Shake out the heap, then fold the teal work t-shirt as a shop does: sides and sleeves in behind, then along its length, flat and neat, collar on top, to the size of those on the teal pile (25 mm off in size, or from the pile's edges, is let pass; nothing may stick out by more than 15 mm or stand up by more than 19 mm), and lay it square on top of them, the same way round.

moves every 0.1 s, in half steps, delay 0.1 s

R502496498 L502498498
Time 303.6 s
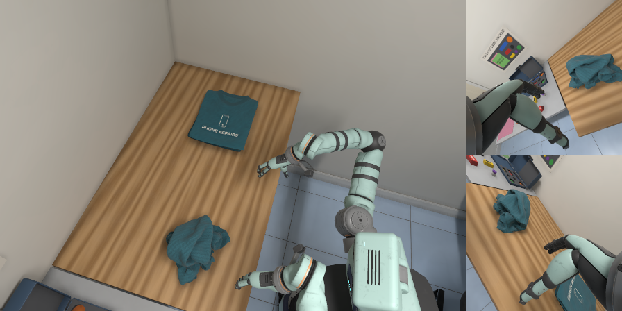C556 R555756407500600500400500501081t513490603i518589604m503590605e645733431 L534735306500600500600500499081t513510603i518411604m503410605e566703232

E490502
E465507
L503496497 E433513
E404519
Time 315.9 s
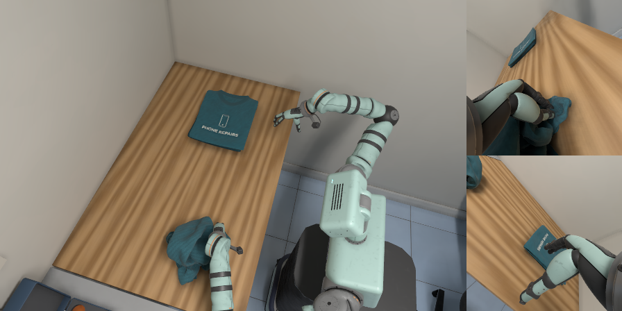C556 R573756464500600500404500528081t513490603i518589604m503590605e667733463 L508810366500600500506500400000t513469605i518458605m504458606e522776272

L499472498
L496448501
L494440502
L494438502
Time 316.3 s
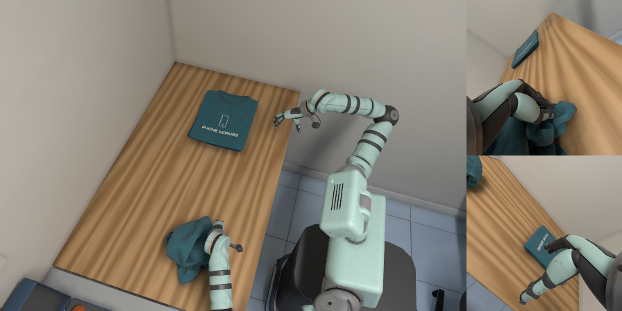C556 R573756464500600500404500528081t513490603i518589604m503590605e667733463 L507803367500600500506500400000t513469605i518458605m504458606e521773272

L494438502
L494440502
L494440502
L494440502
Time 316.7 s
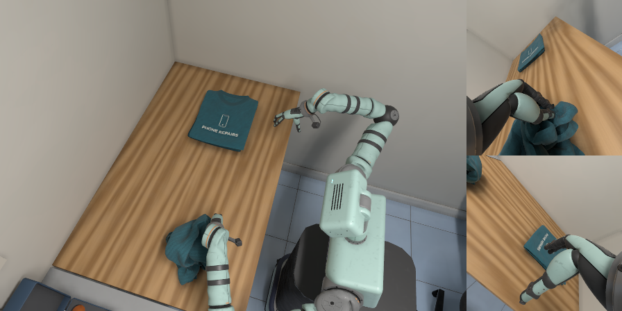C556 R573756464500600500404500528081t513490603i518589604m503590605e667733463 L505788367500600500506500400000t513469605i518458605m504458606e519763275

L494440502
L494438500
L494424502509494502500
L493408504520486504500
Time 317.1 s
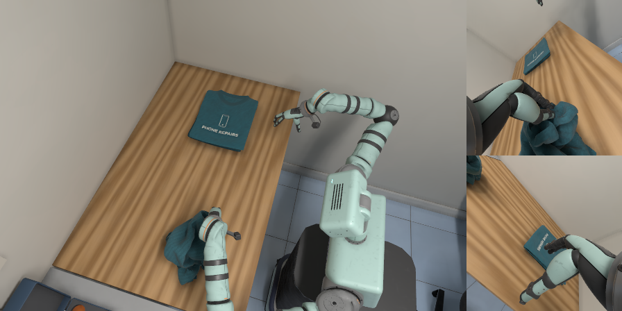C556 R573756464500600500404500528081t513490603i518589604m503590605e667733463 L504776368500600501507501400000t513469605i518458605m504458606e518757277

L492402502523482506500
L494402502522484504500e501474498
L495404504522484504500
L493404504523482506500
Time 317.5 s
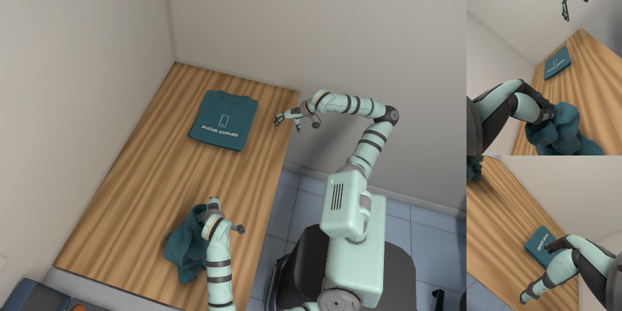C556 R573756464500600500404500528081t513490603i518589604m503590605e667733463 L501753370495598519521520404000t513469605i518458605m504458606e519748275

L493402504523482506500
L497410503522486504500
L498444501513492502500
L499480498504496501500
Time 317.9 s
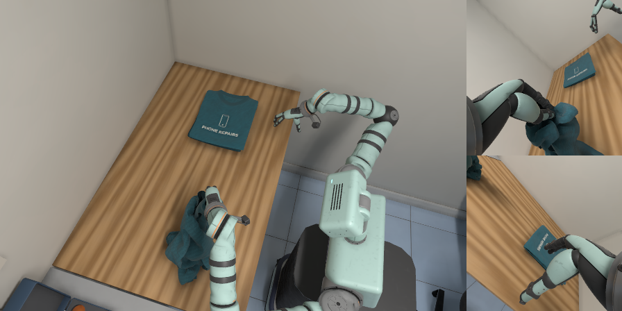C556 R573756464500600500404500528081t513490603i518589604m503590605e667733462 L500735372490594532530533411000t513469605i518458605m504458606e520741275

hold
hold
hold
L499458488508496506500
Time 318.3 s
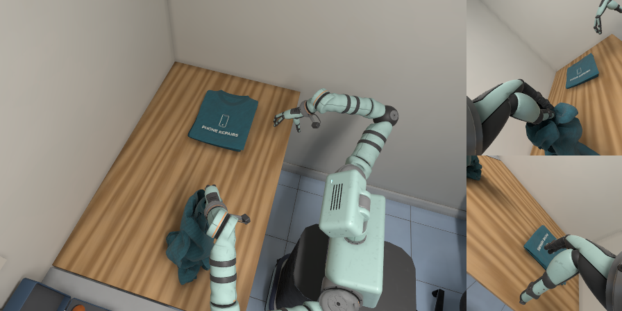C556 R573756464500600500404500528081t513490603i518589604m503590605e667733463 L500735372489594532530534411000t513469605i518458605m504458606e520741275

L492420481515490510500
L491408478518488511500
L491410478518488511500
L492410479518488511500
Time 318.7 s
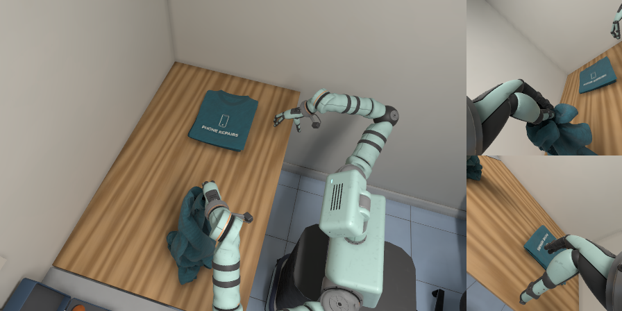C556 R573756464500600500404500528081t513490603i518589604m503590605e667733462 L497717368479588542534547419000t513468605i518458605m504458606e522735274

L492410479517488509500
L492408479518488511500
L492408479518488511500
L492410479518486511500
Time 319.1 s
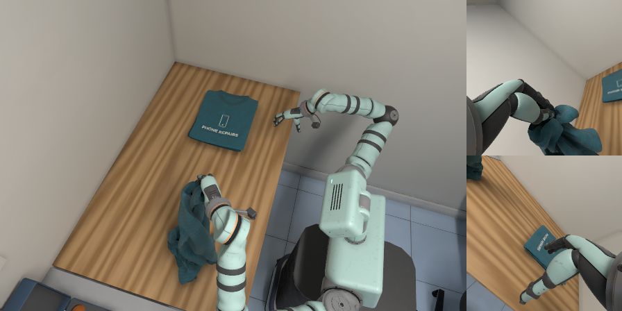C556 R573756464500600500404500528081t513490603i518589604m503590605e667733463 L494697364468580551537560429000t513468605i518458605m504458606e524728274

L492410479518486511500
L492408479518488511500
L492408479518488511500
L492410479518488511500
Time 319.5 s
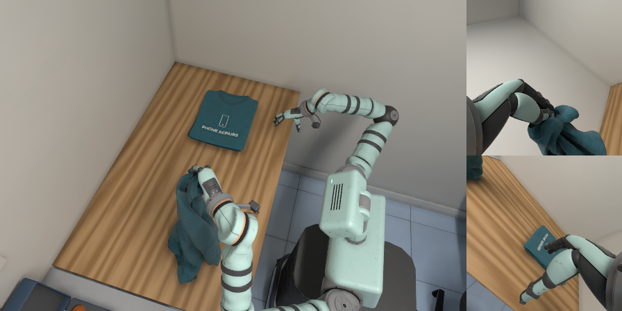C556 R573756464500600500404500528081t513490603i518589604m503590605e667733463 L491677360457570557538571441000t513468605i518458605m504458606e526720277

L492410479518488511500
L492410479519486513500
L492410479519486513500
L492410479518488511500
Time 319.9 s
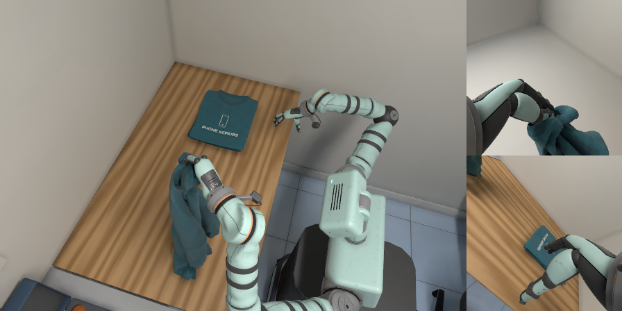C556 R573756464500600500404500528081t513490603i518589604m503590605e667733463 L489659357448559561537580453000t513468605i518458605m504458606e529715280

L492416481518488511500
L497448488
L502482493
hold
